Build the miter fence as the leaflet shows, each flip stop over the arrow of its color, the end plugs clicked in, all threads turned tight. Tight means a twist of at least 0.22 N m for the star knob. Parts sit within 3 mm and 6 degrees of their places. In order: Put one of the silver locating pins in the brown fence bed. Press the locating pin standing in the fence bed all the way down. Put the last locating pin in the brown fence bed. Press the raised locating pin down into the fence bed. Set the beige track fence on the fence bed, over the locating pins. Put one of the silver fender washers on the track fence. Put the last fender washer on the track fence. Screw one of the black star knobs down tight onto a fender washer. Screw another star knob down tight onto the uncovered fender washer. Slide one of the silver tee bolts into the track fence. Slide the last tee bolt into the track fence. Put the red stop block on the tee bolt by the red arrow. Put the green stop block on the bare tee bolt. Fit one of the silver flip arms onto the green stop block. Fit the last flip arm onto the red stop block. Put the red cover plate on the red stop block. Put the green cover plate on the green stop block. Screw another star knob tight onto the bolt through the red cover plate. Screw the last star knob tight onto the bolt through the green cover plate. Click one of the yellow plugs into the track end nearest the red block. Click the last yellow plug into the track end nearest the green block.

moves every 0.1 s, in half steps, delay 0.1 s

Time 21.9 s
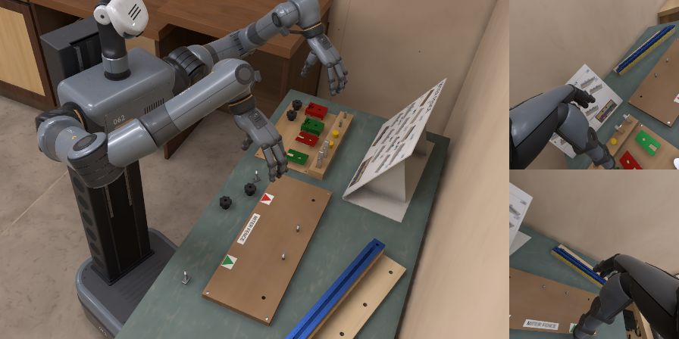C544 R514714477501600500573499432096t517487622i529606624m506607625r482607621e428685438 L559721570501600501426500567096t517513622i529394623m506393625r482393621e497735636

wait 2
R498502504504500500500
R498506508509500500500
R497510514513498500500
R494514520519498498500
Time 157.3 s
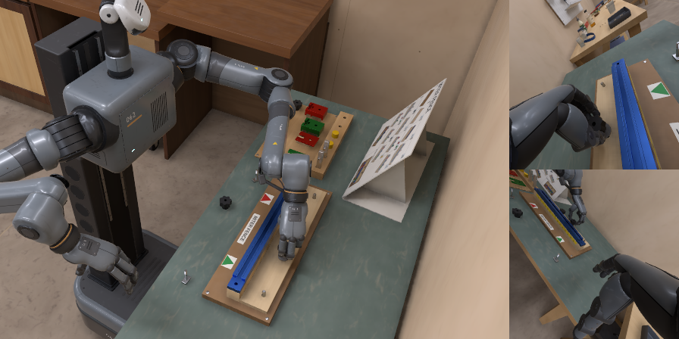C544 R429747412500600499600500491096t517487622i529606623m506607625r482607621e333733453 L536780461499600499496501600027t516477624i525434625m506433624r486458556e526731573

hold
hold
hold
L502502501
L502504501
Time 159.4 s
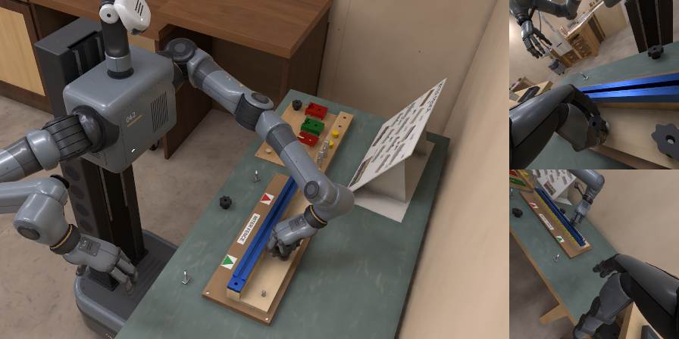C544 R429747412500600499600500491096t517487622i529606623m506607625r482607621e333733453 L536782461498600500595502530027t518477624i525434625m506434624r486458556e510725534

L502500501500492500500t500496499i500502499m500502499
L501500503500492500500t500501500i500499500m500499500
L502500501498488499500t501501500i500499500m500499500
L503502499499466497500t501502500i500498500m500498500e540516566
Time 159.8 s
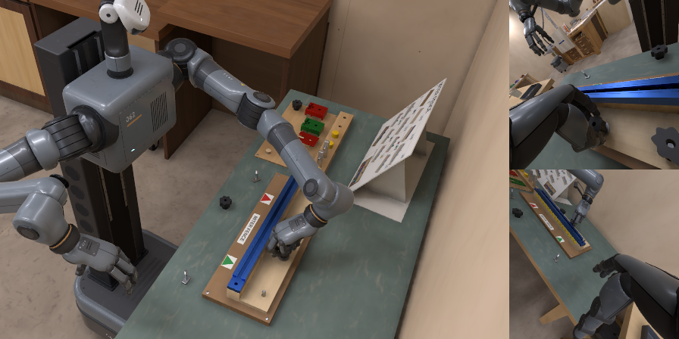C544 R429747412500600499600500491096t517487622i529606623m506607625r482607621e332733453 L536782461498600501594502534029t517478624i525433625m506432625r486458556e511726536

L504502502499442497500t501502500i500498500m500498500
L503502504498424499500t500506500i501493500m500494500r500501502
L501500503498408499500i501490499m500492500r500501505
L500500491497420501500t499503500m500493500r500503506e526502576
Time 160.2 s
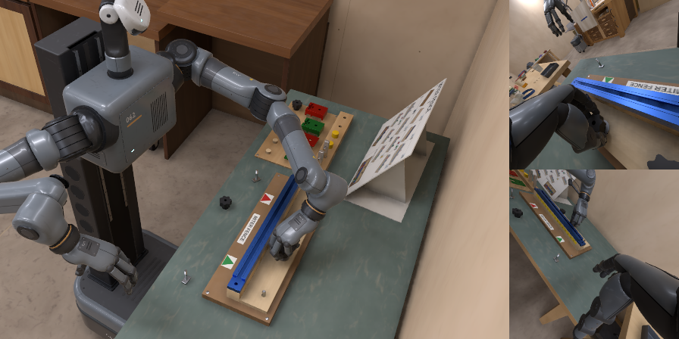C544 R429747412500600499600500491096t517487622i529606623m506607625r482607621e333733453 L537782461500600500575500567036t518481624i526429625m506429625r486458556e521730554

L500498473497458501500t499500500i500497500m500496500r500502506
L504498457500484500500i500501500m500499500r500501506
L506502449500490500500
L497500453498488499500
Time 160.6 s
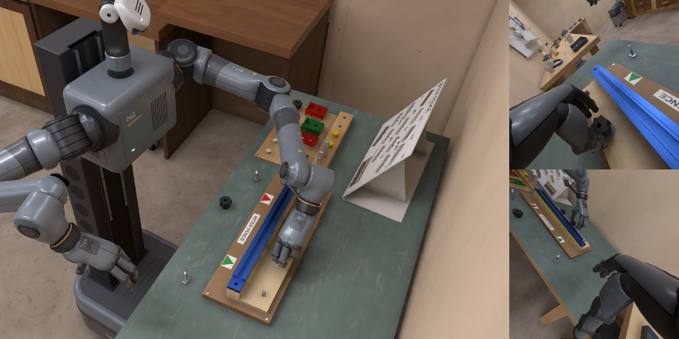C544 R429747413500600499600500491096t517487622i529606623m506607625r482607621e333733453 L538782457500600500544500590049t517487624i526422625m506423625r487461564e523730560

L477500461498488499500t501492500
L461498475498490499500t503491500
L452500498500490500500t505491500
L458500521500488500500t507495500
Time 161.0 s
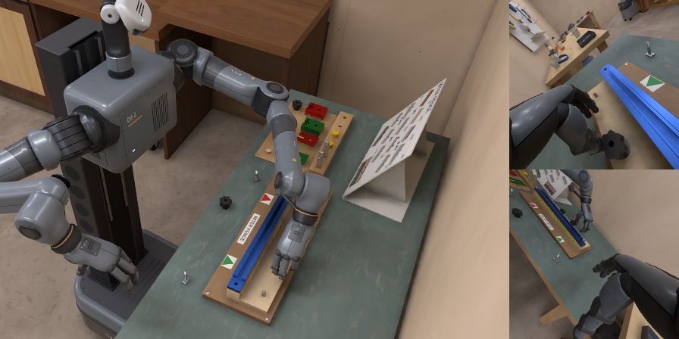C544 R430747412500600499600500491096t517487622i529606623m506607625r482607621e333733453 L536782449500600500536500593046t511485623i526423625m506423625r487460566e521730554

L479500541500486500500t507500500e518496552
L503500547499488502500t504503500e516494551
L526504541499488502500t502505500
L541504526500488500500t499507500
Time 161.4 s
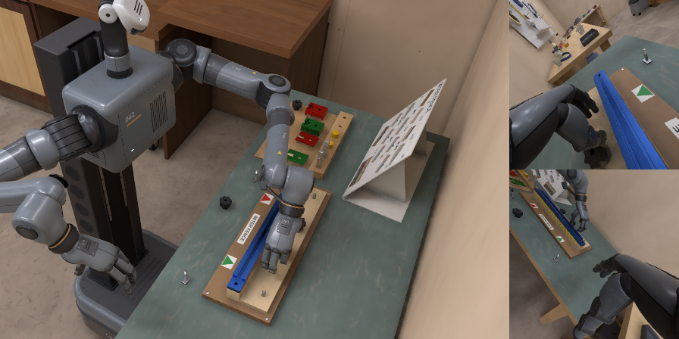C544 R429747412500600499600500491096t517487622i529606623m506607625r482607621e332733453 L530781454500600499528501596037t521476623i526423625m506423625r487460566e525729564

R503500499 L551502506501488498500t496507500
R501500498 L550502485501488498500t493507501
L542502466500490500500t489501500
L517502455500490500500t491495500
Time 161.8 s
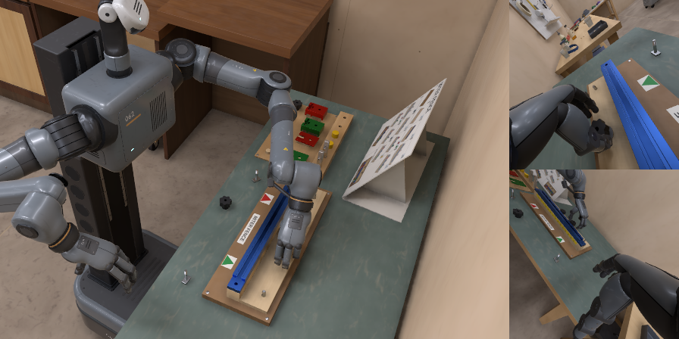C544 R429747413500600499600500491096t517487622i529606623m506607625r482607621e333733453 L538782457500600500519500598051t523490623i526423625m506423625r487460566e525729566

L490500454498490499500t494491500
L468498466498490499500t498490500
R495498502 L454498485500490500500t503490500
L453498507500488500500t507492500
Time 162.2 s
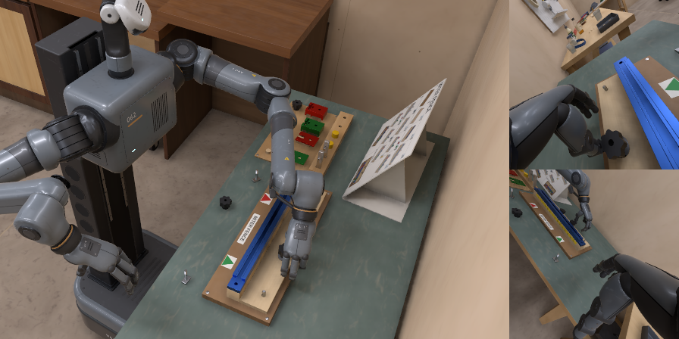C544 R430747412500600499600500491096t517487622i529606623m506607625r482607621e333733453 L539782449500600500511501599048t508487623i526423625m506423625r487460566e523729559

L466502532500488500500t509499501e513494540
R501498503 L490504546500486500500t508504501
L515504549500486500500t505508501
L534504538500488500500t502510501
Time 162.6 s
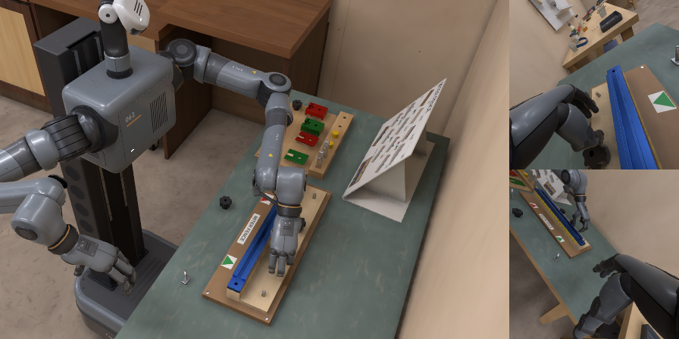C544 R428747412500600499600500491096t517487622i529606623m506607625r482607621e332733453 L531782452500600499503501600035t518474623i526423625m506423625r487460566e525728565

R504500502 L550504521500488500500t498511501
L556504500501488498500t494510501
L554504478501488498500t491503500
R504502497 L528502458500490500500t493496500
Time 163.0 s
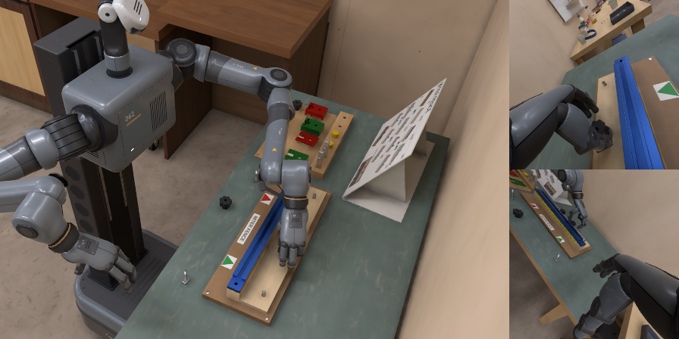C544 R429747413500600499600500491096t517487622i529606623m506607625r482607621e332733453 L539782458500600499493501600052t523491624i526423625m506423625r487460566e526729569

L502500454500490500500t495492499
R495502497 L477498461501490498500t498490500
L457498473499490497500t502489500
L453498496498490499500t506491500
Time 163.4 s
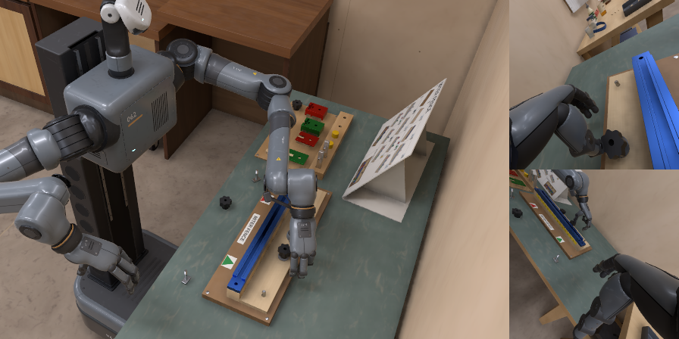C544 R430747412500600499600500491096t517487622i529606623m506607625r482607621e333733453 L542783450499600500485500599049t510488623i526423625m506423625r487460566e524729561

L452500518499488502500t511496501e507500526
L472502528500488500500t509504501
L492502520t506507501
R505498503 Lt502506501
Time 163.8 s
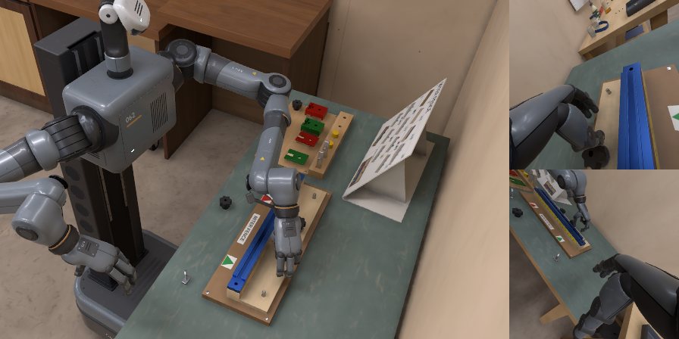C544 R428748412500600499600500491096t517487622i529606623m506607625r482607621e332733453 L533782451500600499478501598038t517477623i526423625m506423625r487460566e525729564

L504502502t499505500
Lt497504500
R498500499 L505500512500498500500t496503500
L511500531500492500500
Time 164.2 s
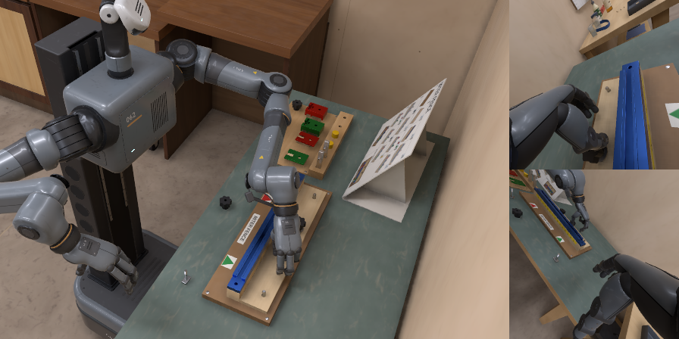C544 R429747412500600499600500491096t517487622i529606623m506607625r482607621e332733453 L534783452500600499477501597043t520482623i526423625m506423625r487460566e525729565

L525500538501490498500t496503500
L543500529501488498500t495503500
L552500509500488500500t493501500
L549502485500490500500t494497500
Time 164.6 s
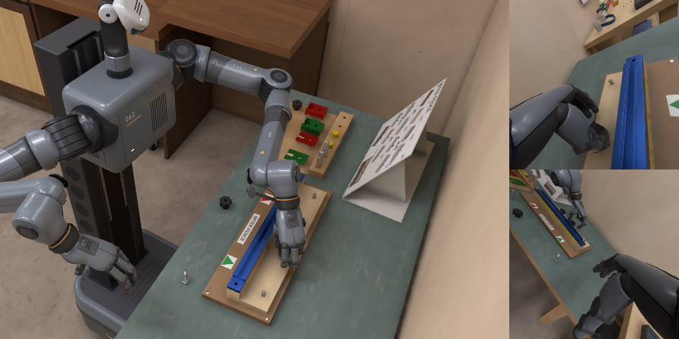C544 R429747413500600499600500491096t517487622i529606623m506607625r482607621e332733453 L538783458500600500470501595049t520488624i526423625m506423625r487460566e526730570

L533500467500490500500t496494500
L510500458500488500500t499494500
R496500500 L487498460500488500500t501495499
L466498469500490500500t504496500
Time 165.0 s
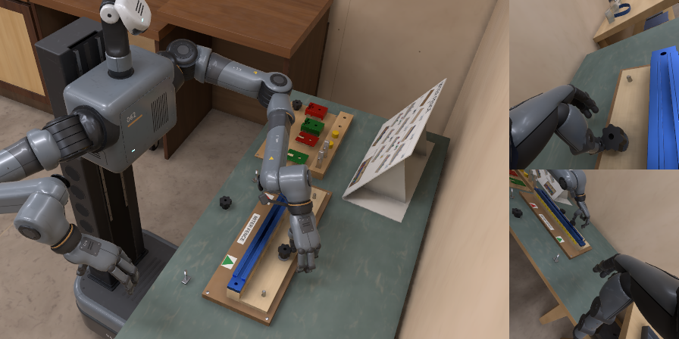C544 R430747412500600499600500491096t517487622i529606623m506607625r482607621e333733453 L545783453500600500462500592047t511486624i526423625m506423625r487460566e525730565

L459500488500490500500t506498500e497500489
L454500510500488500500t507502501e503500513
L466502532500488500500t506506501
R501498503 L487504547500488500500t504509501
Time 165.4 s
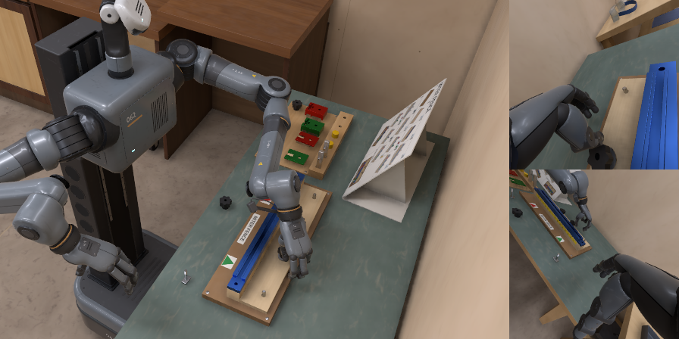C544 R429748412500600499600500491096t517487622i529606623m506607625r482607621e332733453 L538783449499600500455500589036t516475623i526423625m506423625r487460566e524730561

L512504551500486500500t501510501
L533502540500488500500t498509500
R504500502 L548502525501488498500t494507500
L553500502501488498500t493501500
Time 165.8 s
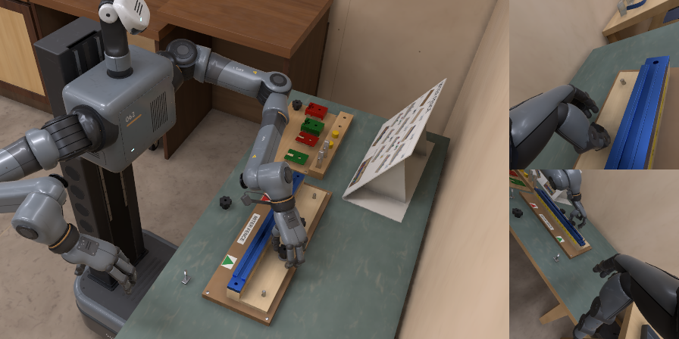C544 R429747412500600499600500491096t517487622i529606623m506607625r482607621e332733453 L538783458499600499447500585048t523487624i526423625m506423625r487460566e525731569

L542500479500488500500t494496500
L523500460500490500500t496492500
L501500458500490500500t499490500
R495500497 L475500460500488500500t503489500e490494459
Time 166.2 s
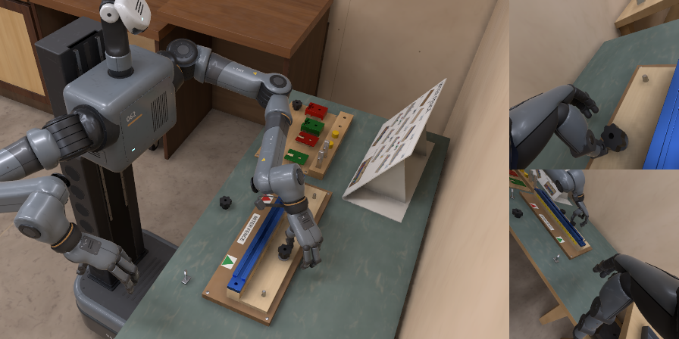C544 R430747413500600499600500491096t517487622i529606623m506607625r482607621e333733453 L547783456500600500440500580053t512492623i526423625m506423625r487460566e524731565

L457500473498488499500t507491500e493496474
L447500493498488499500t510497501e497506494
R496500500 L454504519500488500500t509505501
L472504542500488500500t505509502
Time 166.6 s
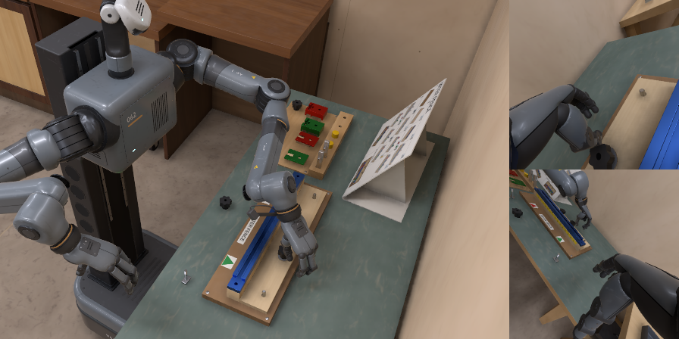C544 R429747412500600499600500491096t517487622i529606623m506607625r482607621e333733453 L541783450500600500433500575034t515473622i526423625m506423625r487460566e523731559

R504498505 L500502552500488500500t502509501
L524502546500488500500t499508501
L541504535503486499500t495507500
R504500500 L553502516503486499500
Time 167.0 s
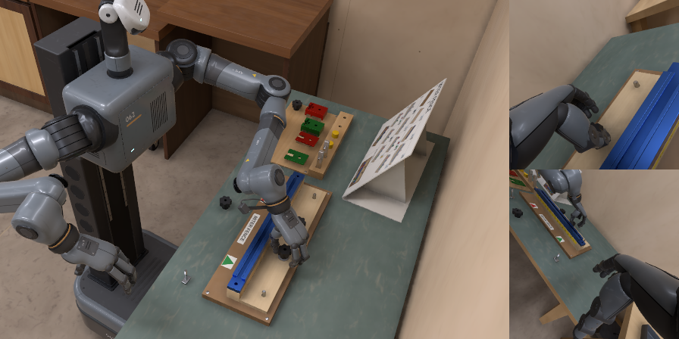C544 R429747412500600499600500491096t517487622i529606623m506607625r482607621e332733453 L538783458500600499427500569045t525484624i526423625m506423625r487460566e525732566

R504500500 L553500494500488500500t493496500
L540500471500490500500t494490500
R499502497 L516498456500490500500t497486500
L488498453498488499500t501485499
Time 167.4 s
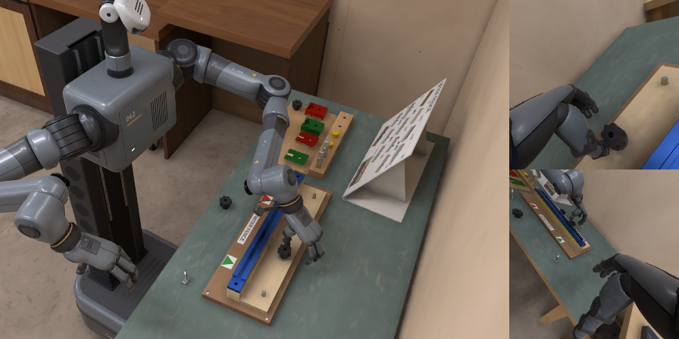C544 R430747413500600499600500491096t517487622i529606623m506607625r482607621e333733452 L548784459499600501421499561055t514494624i526423625m506423625r487460566e524732564

R495502497 L465498464499488497500t504489499e488498462
R494500499 L449500481500490500500t508495500e492498476
L446504504500490500500t509504502
L456504529500488500500t506511503
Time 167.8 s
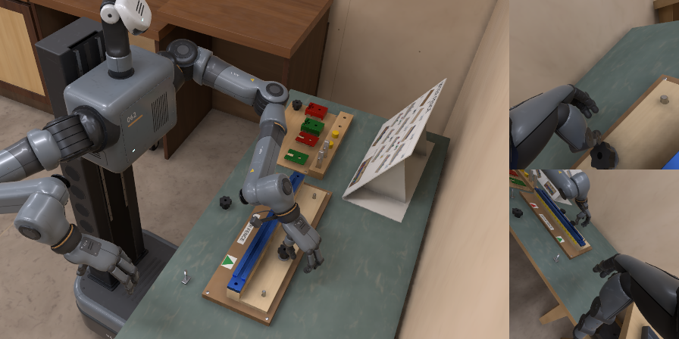C544 R429747412500600499600500491096t517487622i529606623m506607625r482607621e333733453 L544783452500600500416500555031t513470621i526423625m506423625r487460566e522732556

R501498503 L470504545500488500500t503515503
R504498505 L484502548500490500500t499513501
L493502535t498510500
R504500500 L497502514t497502500
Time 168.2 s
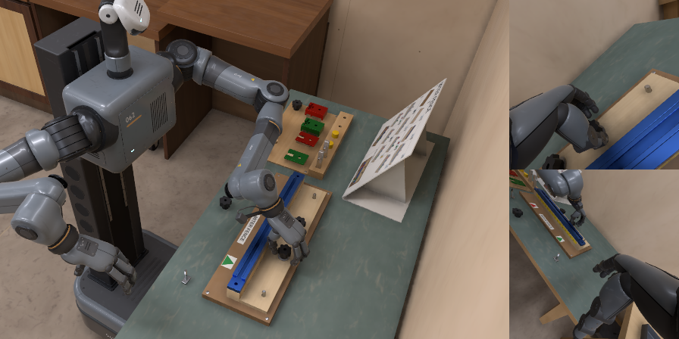C544 R429747412500600499600500491096t517487622i529606623m506607625r482607621e332733453 L537783459500600500412500548043t521482624i526423625m506423625r487460566e523734561

R501500498 Lt497500500
L496500498t497499500
Lt498499500
Lt498500500
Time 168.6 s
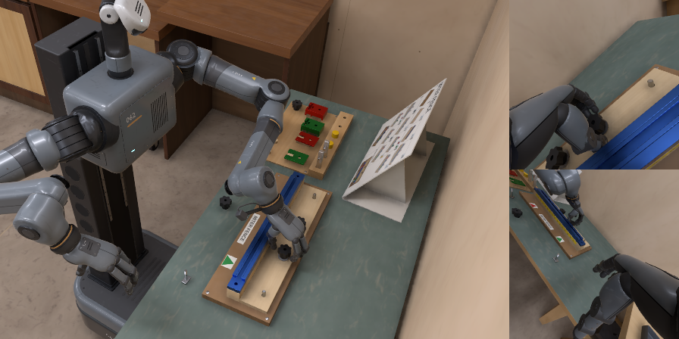C544 R429747412500600499600500491096t517487622i529606623m506607625r482607621e333733453 L537784461500600500412500547045t517484624i526423625m506423625r487460566e524734563

hold
R498500499
Lt501500500
hold
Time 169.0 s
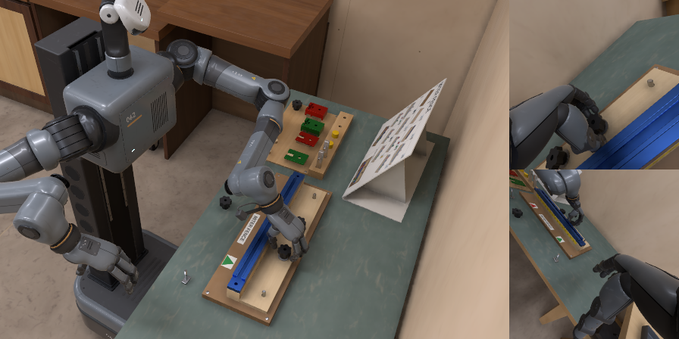C544 R429747412500600499600500491096t517487622i529606623m506607625r482607621e333733453 L537784461500600500412500548044t516483624i526423625m506423625r487460566e524734563

Lt501497500i500503500m500503500
Lt501495500i500505500m500505500
Lt500495500m500505500
L500498500500502500500t500495500i500505500m500505500
Lt500496500i500505500m500505500
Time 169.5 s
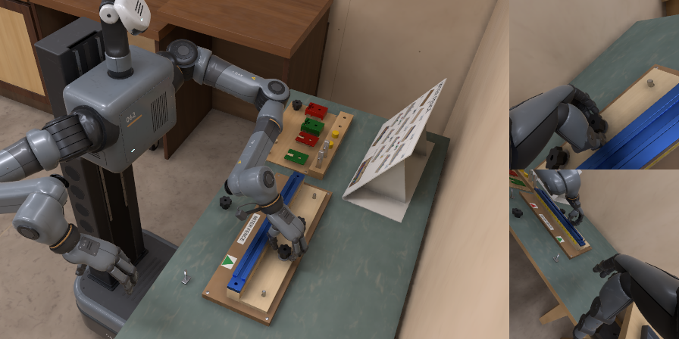C544 R429747412500600499600500491096t517487622i529606623m506607625r482607621e333733453 L537784461500600500412500548036t517479624i526427625m506427625r487460566e524734563

L500500500500502500500t500496500i500505500m500505500
L500500500500504500500t500495500i500500501m500501500
Lt501487497i500506499m500506498r500500499
L498500499500506500500t503473491i499513496m500513495r500500497
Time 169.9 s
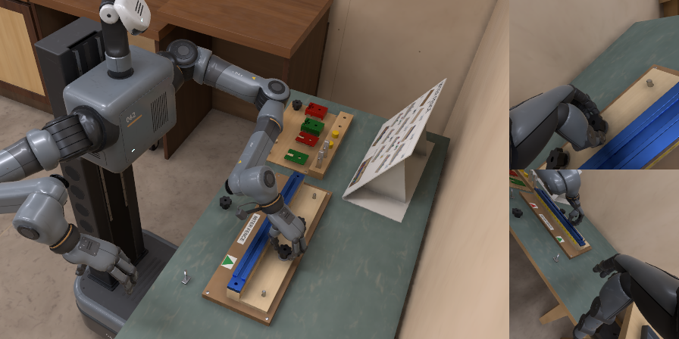C544 R429747412500600499600500491096t517487622i529606623m506607625r482607621e333733453 L537784461500600501413500550030t517477624i526430625m506430625r487460566e524734563

L500498500500522500500t504463484i498520493m500519491
L500496500497542501500t504464485r500500497e509488530
L500496500497554501500t503463485i498520494m500520492r500500497
L500496500500554500500
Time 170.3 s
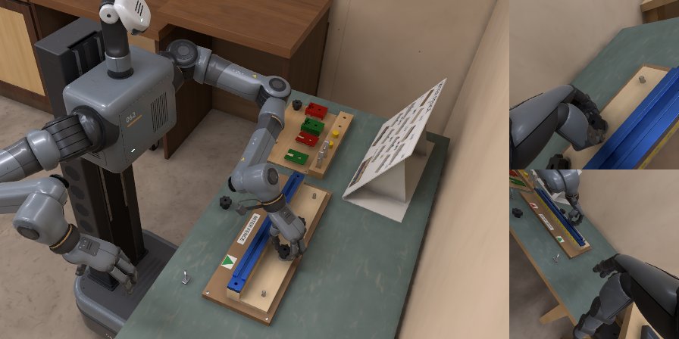C544 R429747412500600499600500491096t517487622i529606623m506607625r482607621e333733453 L537784461500600500423500563026t518474623i525432624m506431624r487460563e525733567

L498496499500534500500t503463484r500500497
L498496499498514499500
Lt502463484r500499497
hold
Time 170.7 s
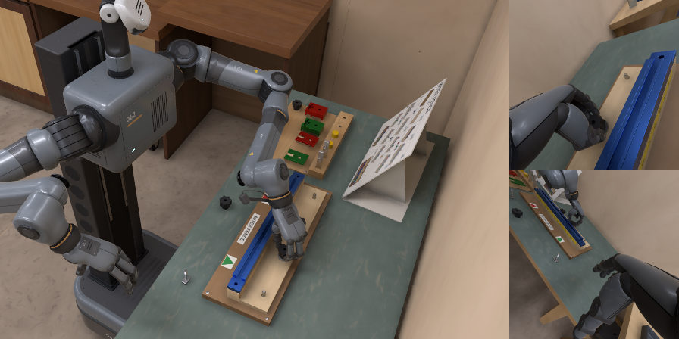C544 R429747412500600499600500491096t517487622i529606623m506607625r482607621e333733453 L537784461500600500441500581026t519474624i525431625m506432625r487460560e526732571

hold
L499496497500520500500t501463484i498520493r500499499
L498496499500540500500
L498496499500558500500
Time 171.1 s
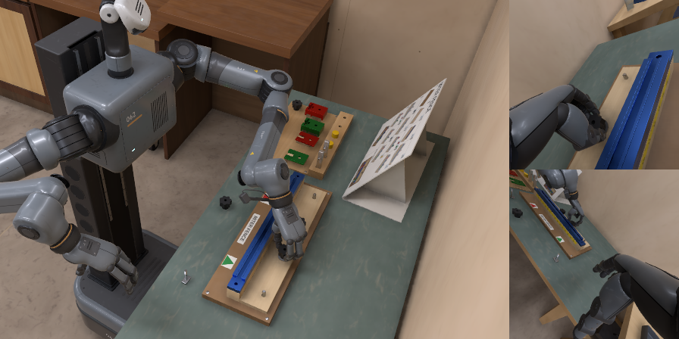C544 R429747412500600499600500491096t517487622i529606623m506607625r482607621e333733453 L537783461500600500446500584026t519474624i525431625m506432625r487459558e526731572

L498496499500570500500t500463484r500499499
L498496499500564500500
L498496499500550500500
L500496500500530500500e501490494
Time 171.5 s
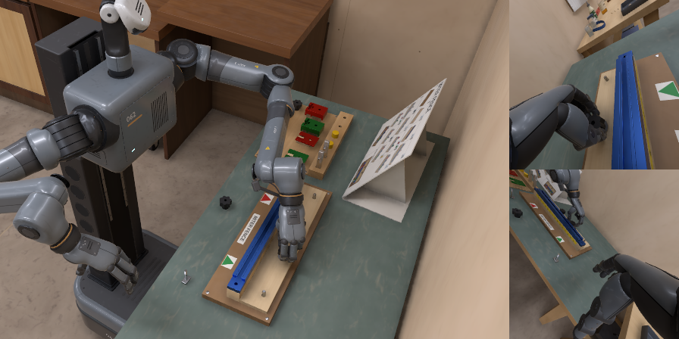C544 R429747412500600499600500491096t517487622i529606623m506607625r482607621e333733453 L537783461500600500486500599026t521474624i525432624m506433624r486458557e527728573

Lt496463484m500517493
L496496500500504500500
hold
hold
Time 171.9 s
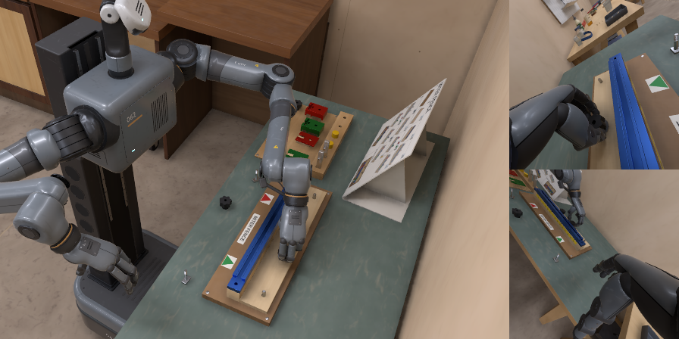C544 R429747412500600499600500491096t517487622i529606623m506607625r482607621e333733453 L537783461500600499499501600025t520474624i525432624m506433624r486458557e527727573

L496496500500512500500
L496496500500524500500
L496496500500530500500
L494496499500528500500
